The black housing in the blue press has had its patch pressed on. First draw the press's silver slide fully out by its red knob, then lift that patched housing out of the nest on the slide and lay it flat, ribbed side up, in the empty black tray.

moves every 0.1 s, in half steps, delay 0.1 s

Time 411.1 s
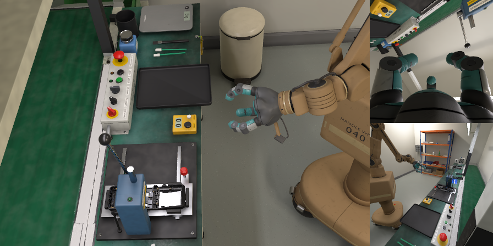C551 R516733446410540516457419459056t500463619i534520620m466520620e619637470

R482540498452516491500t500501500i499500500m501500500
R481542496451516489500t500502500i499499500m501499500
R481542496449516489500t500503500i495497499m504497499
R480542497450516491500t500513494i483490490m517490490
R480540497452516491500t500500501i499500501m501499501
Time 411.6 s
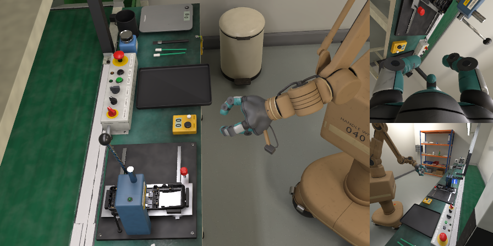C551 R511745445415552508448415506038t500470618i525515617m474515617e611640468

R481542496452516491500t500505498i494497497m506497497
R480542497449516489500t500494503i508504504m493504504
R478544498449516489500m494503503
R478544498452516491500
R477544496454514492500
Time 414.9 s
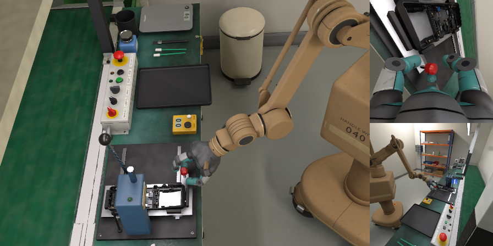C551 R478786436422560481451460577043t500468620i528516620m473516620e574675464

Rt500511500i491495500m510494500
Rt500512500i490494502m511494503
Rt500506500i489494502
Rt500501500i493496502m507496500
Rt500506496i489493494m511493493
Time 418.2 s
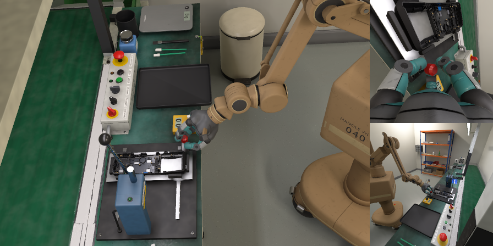C551 R478786466423561481450460577024t500477620i519511622m481511623e572673481

R515484505t500500499i500500497m499500497
R517474506t500498499i501501497m497502498
R515460505t500493500i506503499m493504499
R504448500t500490501i509505500m491505500
R475448484501508502500t500488501i511506501m490506500
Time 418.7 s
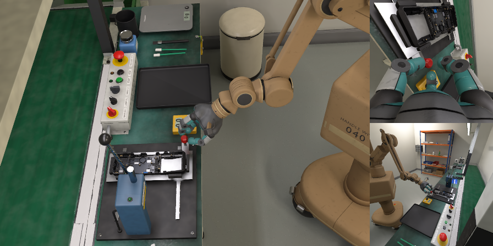C551 R481777467422560481451460577033t500472619i523513619m477514619e577666482

R442460466499516503500t500488500i511506500m489506500
R418478454500520504500t500488500i511506500m489506500
R411488451500522504500t500488500i511507500m489506500
R410496449500522504500t500488500i512507500m489506500
R412502450500520504500t500488500i512507500m489506500
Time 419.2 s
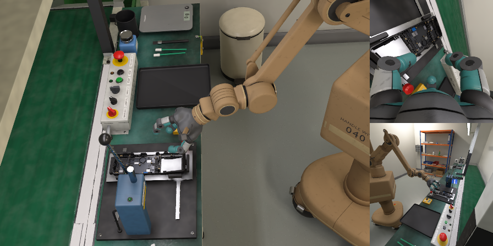C551 R461771457419558495466460585068t500454620i538522620m462522620e575670474

R419508456500516504500t500488500i511507500m489507500
R428512463501510504500t500488500i511506500m489506500
R444524472501506502500t500493500
R461538483
R478542493
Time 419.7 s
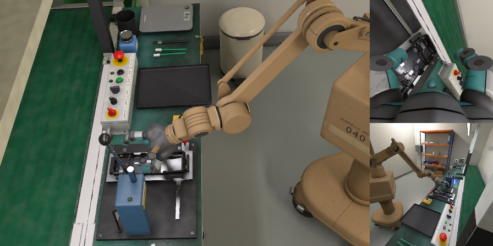C551 R444777448418557502474459587097t500441620i551529620m450529620e569685468

R490538497
R498530501
R500522500
hold
R500502500
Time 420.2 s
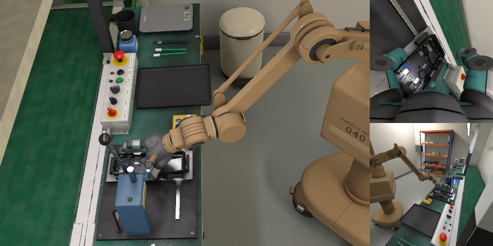C551 R442784448418557502474459587098t500441620i552530620m449530620e566691467

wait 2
Rt500503500i497498500m503498500
Rt500507500i494496500m506496500
Rt500510500i491495500m509495500
Rt500503500i497498500m503498500
Rt500511498i486492497m515491497
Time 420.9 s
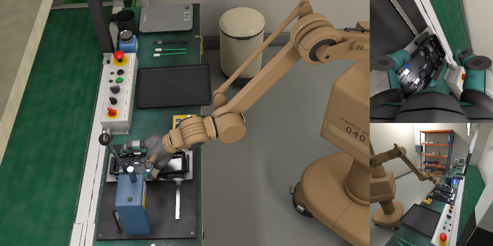C551 R442784448418557502474459587086t500446620i545526620m453527620e566691467

Rt500521494i474485490m528484490
Rt500529491i468482484m535480483
Rt500527491i477487488
Rt500529490i488493494m535480482
Rt500525492i502501504m531482487
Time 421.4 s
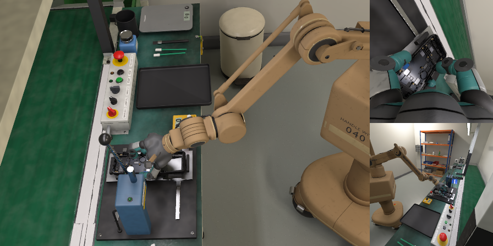C551 R442784448418557502474459587060t500449619i515509607m455526619e566691467

Rt500520496i510506509m526485492
Rt500515497i515508509m520488495
Rt500512499i514508507m516491497
R502494499t500509499i512507504m513493498
R502486499t500511499i507504502m514492498
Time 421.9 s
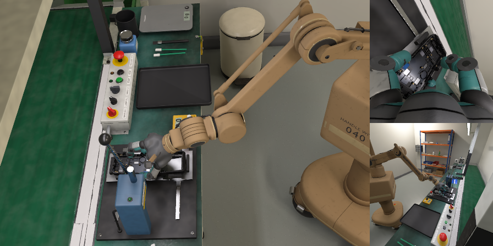C551 R442784448418557502474459587072t500447619i530517617m454526619e566691467

R501474502t500515498i499499499m518490496
R501464502t500520495i491495495m525486492
R500454500t500522494i488493494m527485490
R500450500t500521495i492495496m527485491
R500452500t500519496i498499500m525486492
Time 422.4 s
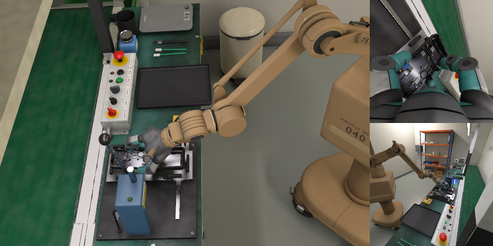C551 R442774448418557502474459587067t500449619i523513613m454527619e569684468

R500458500t500516497i504502503m523487494
R500470500t500514497i507504503m520489495
Rt500513498i507504503m518490496
Rt500512498i506503502m517491497
Rt500513498i502501501m518490496
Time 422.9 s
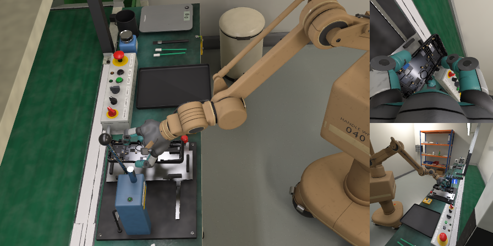C551 R442768448418557502474459587072t500448619i529517617m454527620e571680468

R502498499t500516497i498499499m521489495
R504496509t500518496i495497497m524487493
R506492526m524487493
R508490550i497498499m523488493
R513488572499498498500t500517497i500500501m523488494
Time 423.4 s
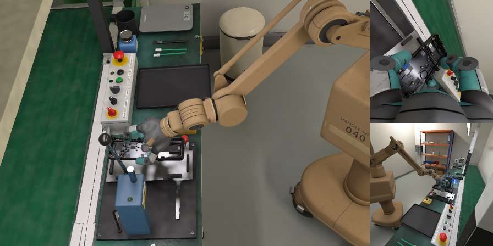C551 R443767453418557502474459587069t500448619i526515615m454527620e571677471

R515488591t500516497i502501501m522489494
R519488606499500498500t500515497m521489495
R521490616500500496500i503501501m520490495
R520492621t500514497m520490495
R521496623499498496500m520490495
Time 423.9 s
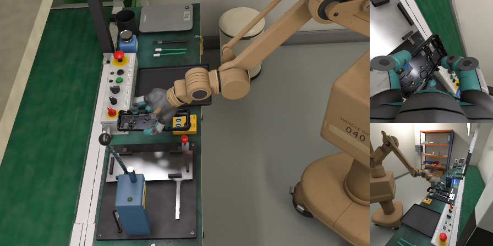C551 R449764482419559501472460587071t500448619i528516616m454527620e574670485

R521498623499498496500t500515497m520490495
R521500623t500516497i499499500m521489495
R521504623500500496500i498499499m522489494
R522514620m522489494
R519524613500500496500i499500500m521489495
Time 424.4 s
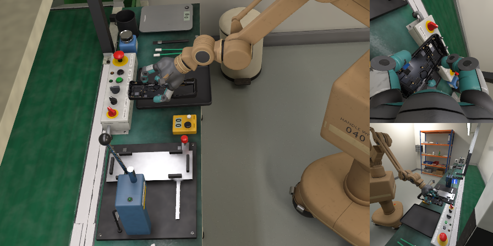C551 R455766514421561500470461587070t500448619i527516616m454527620e576668501

R517534601i501500500m521490495
R514542582499500498500t500515497m521490495
R512548564m520490495
R509550546m520490495
R507546529m521490495
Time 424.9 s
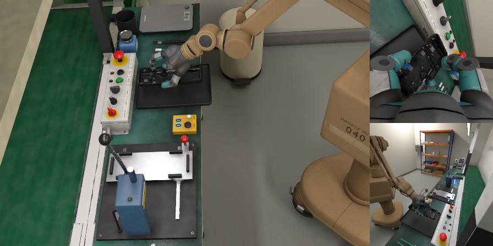C551 R459777534422562499469462587070t500448619i528516616m454527620e574677512

R505540518t500516497m522490495
R501526508i499500500m522489494
R501512502m522489494
Rm522489494
Rm522490494
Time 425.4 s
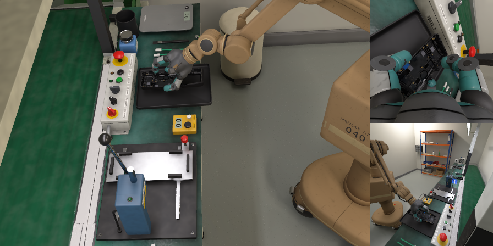C551 R459783537422563500469462587070t500448619i527516616m454527620e572681514

Rm521490495
Rt500515497i501500500m521490495
R500500500m521490495
R500512500m520491495
R500522500m521491495
R499528498m521490495
R499526498t500516497i499500500m522490494
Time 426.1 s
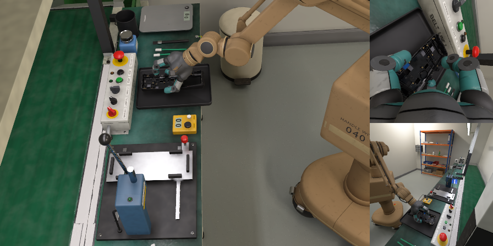C551 R459788537422563500469462587071t500448619i528516616m454527620e570684514

R501522497501500497500m522490494
R502514499m522490494
R500506500m522490494
Rm522490495
Rt500515497i501500500m521491495
Rm521491495
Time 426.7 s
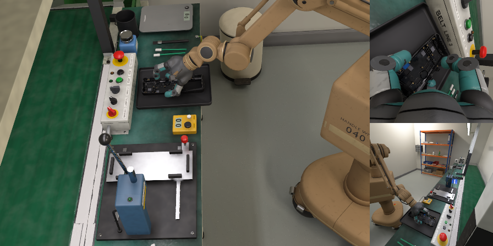C551 R459791536423563500469462587072t500447620i528516616m453527620e569687514

Rt500511498m516493497
Rt500504500m506498500
Rt500499500m500500501
Rm499500500
R500502500i501500500
Rt500499500i501501500m499500500
Rt500497500i503502500m498501500
Rt500493500i509505502m494503500
Rt500489499i516509503m491505499
Rt500488499i519511503m490506499
Rt500489499i516509502m490506499
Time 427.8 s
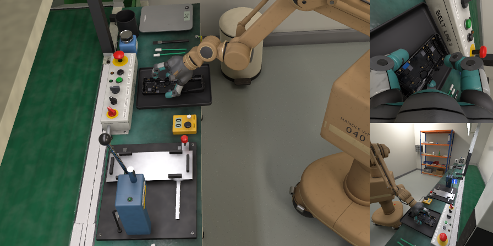C551 R459791536423563500469462587086t500441619i538522618m449529620e569687514

Rt500491500i511506501m491505499
Rt500492500m491505499
hold
R500504500t500498500m497502500
R500494500t500502500i497498500m503498500
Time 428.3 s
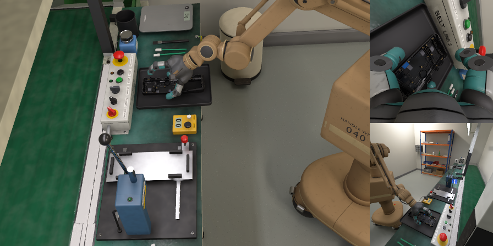C551 R459790536423563500469462587103t500436620i551529620m446531620e570686514

R500478500t500512500i486492499m515491500
R506456498t500522498i474485494m528484495
R514440497t500526496i473484492m531482491
R526430494t500494500i512507501m491505500
R535424491t500485501
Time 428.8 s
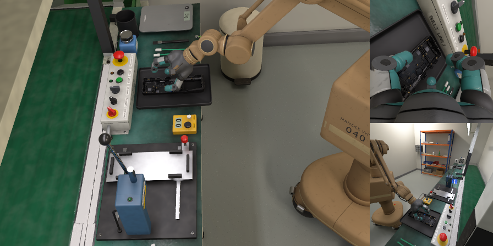C551 R461780536423564500469462587052t500458618i529516615m470517616e574676513

R545430489
R549442488
R547454489
R545464489
R540474491
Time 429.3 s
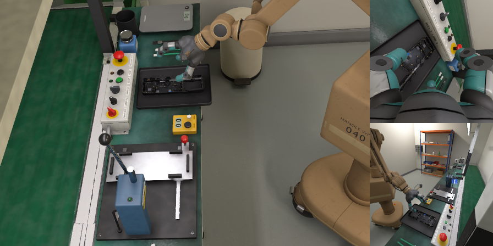C551 R473764533423563500469462587098t500440620i551530620m449529620e585660510

R532480494
R518490495
hold
R498500501
hold
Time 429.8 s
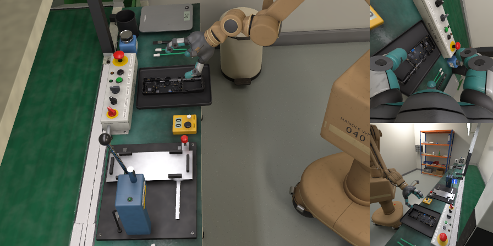C551 R478761531423563500469462587098t500440620i552530620m448530620e588657509

hold
hold
hold
hold
hold
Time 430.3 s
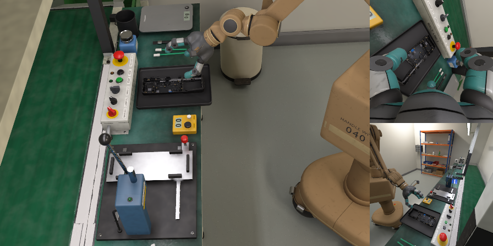C551 R478761532423563500469462587098t500440620i552530620m448530620e588657509

hold
hold
hold
hold
hold
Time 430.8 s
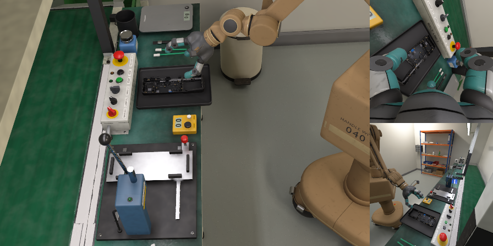C551 R478761532423563500469462587098t500440620i552530620m448530620e588657509

done
